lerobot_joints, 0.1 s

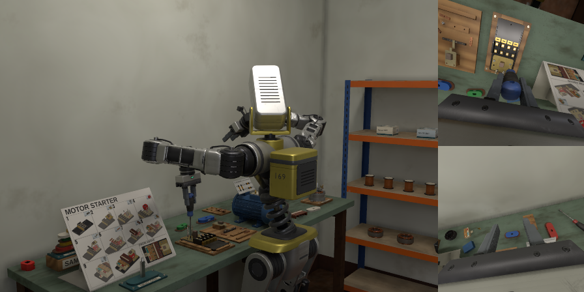R joints 134 73 -111 125 -109 68 56, 484 -291 424, 78 0 -62, 0 -100 0, 50. L joints 96 23 -102 97 -80 81 -106, 411 55 192, -10 -1 -99, -4 100 -1, 32. Torso joints 472. Base. Camera -971 1449 717, 65 -75 -14, -75 -66 0
{"right_j1.pos": 134.0, "right_j2.pos": 72.7, "right_j3.pos": -111.0, "right_j4.pos": 124.6, "right_j5.pos": -108.9, "right_j6.pos": 68.5, "right_j7.pos": 56.2, "right_grip.pos": 46, "left_j1.pos": 95.9, "left_j2.pos": 23.4, "left_j3.pos": -102.3, "left_j4.pos": 97.3, "left_j5.pos": -80.0, "left_j6.pos": 80.6, "left_j7.pos": -106.1, "left_grip.pos": 29, "t1.pos": 472.2, "forward.pos": 0.0, "left.pos": 0.0, "turn_left.pos": 0.0}

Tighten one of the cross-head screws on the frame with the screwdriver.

{"right_j1.pos": 133.9, "right_j2.pos": 72.6, "right_j3.pos": -111.0, "right_j4.pos": 124.5, "right_j5.pos": -108.9, "right_j6.pos": 68.4, "right_j7.pos": 56.1, "right_grip.pos": 46, "left_j1.pos": 94.8, "left_j2.pos": 21.6, "left_j3.pos": -101.5, "left_j4.pos": 96.2, "left_j5.pos": -82.1, "left_j6.pos": 83.6, "left_j7.pos": -134.8, "left_grip.pos": 21, "t1.pos": 471.9, "forward.pos": 0.0, "left.pos": 0.0, "turn_left.pos": 0.0}
